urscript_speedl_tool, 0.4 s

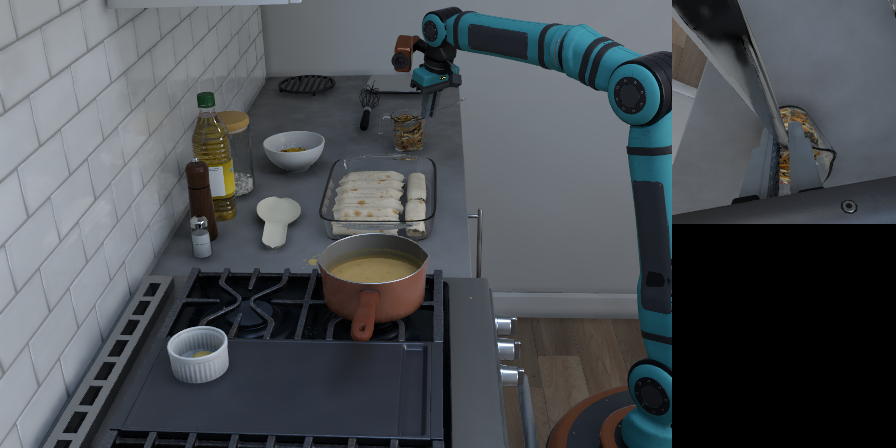R 191 695 2025, -15 97 21, -81 0 -59, 10. Camera 811, -2 44 90, 100 5 0

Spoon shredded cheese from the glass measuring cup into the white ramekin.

speedl(in_tool([0.033, 0.000, -0.015, 0.01, -0.39, 0.01]), a=5)
rq_move(254)
